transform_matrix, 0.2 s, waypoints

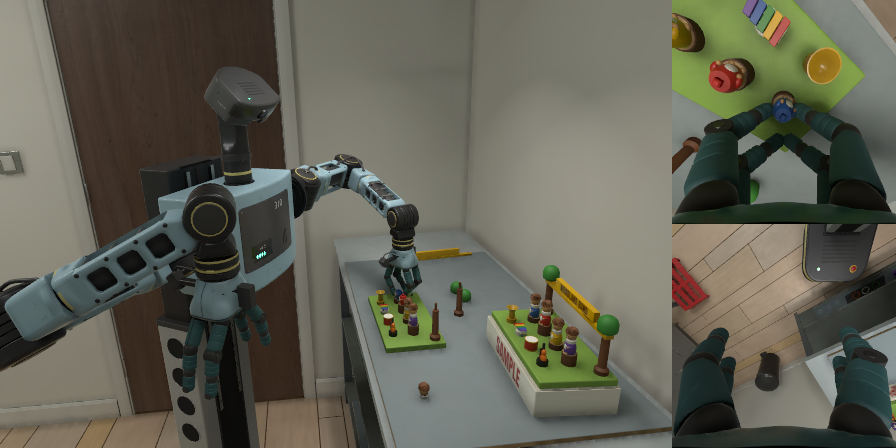R 280 -370 270, 0 0 -100, 0 100 0, 112, tips 19 -66 131, 19 66 131, -19 66 131, -19 -66 131. L 326 340 57, 0 0 -100, -91 41 0, 18, tips 19 16 131, 19 -18 131, -19 -7 128, -19 7 128. Base. Camera 675 -825 652, -41 86 -30, 91 41 -5
right matrix: -1.000 0.000 -0.002 0.280 0.000 1.000 0.000 -0.370 0.002 0.000 -1.000 0.270; gripper: 0.112; thumb: 0.019 -0.066 0.131; index: 0.019 0.066 0.131; middle: -0.019 0.066 0.131; ring: -0.019 -0.066 0.131
left matrix: -0.407 -0.913 0.002 0.326 -0.913 0.407 0.002 0.340 -0.003 -0.001 -1.000 0.057; gripper: 0.018; thumb: 0.019 0.016 0.131; index: 0.019 -0.018 0.131; middle: -0.019 -0.007 0.128; ring: -0.019 0.007 0.128
base: 0.000 0.000 0.000

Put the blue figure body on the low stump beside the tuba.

right matrix: -1.000 0.000 -0.001 0.280 0.000 1.000 0.000 -0.370 0.001 0.000 -1.000 0.270
left matrix: -0.407 -0.914 0.002 0.326 -0.914 0.407 0.002 0.340 -0.003 -0.001 -1.000 0.057; gripper: 0.027; thumb: 0.019 0.022 0.131; index: 0.019 -0.023 0.131; middle: -0.019 -0.014 0.128; ring: -0.019 0.014 0.128
